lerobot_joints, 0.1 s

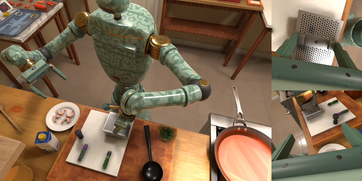R joints 68 29 -29 97 -109 100 -63, 512 -71 1160, 2 89 -46, 100 -3 -1, 110. L joints 99 60 -82 110 -107 96 -56, 475 229 1035, 8 -33 -94, -97 -23 0, 83. Torso joints 307. Base. Camera 754 462 1740, -54 -28 -79, -47 88 1
{"right_j1.pos": 68.2, "right_j2.pos": 29.2, "right_j3.pos": -28.9, "right_j4.pos": 97.3, "right_j5.pos": -109.0, "right_j6.pos": 100.0, "right_j7.pos": -62.7, "right_grip.pos": 100, "left_j1.pos": 98.6, "left_j2.pos": 60.1, "left_j3.pos": -82.0, "left_j4.pos": 109.9, "left_j5.pos": -107.2, "left_j6.pos": 95.8, "left_j7.pos": -56.1, "left_grip.pos": 75, "t1.pos": 307.0, "forward.pos": 0.0, "left.pos": 0.0, "turn_left.pos": 0.0}

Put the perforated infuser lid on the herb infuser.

{"right_j1.pos": 68.2, "right_j2.pos": 29.2, "right_j3.pos": -28.9, "right_j4.pos": 97.4, "right_j5.pos": -109.0, "right_j6.pos": 100.0, "right_j7.pos": -62.7, "right_grip.pos": 100, "left_j1.pos": 98.3, "left_j2.pos": 60.1, "left_j3.pos": -82.0, "left_j4.pos": 110.1, "left_j5.pos": -107.3, "left_j6.pos": 95.4, "left_j7.pos": -55.9, "left_grip.pos": 66, "t1.pos": 307.0, "forward.pos": 0.1, "left.pos": -0.1, "turn_left.pos": 0.0}
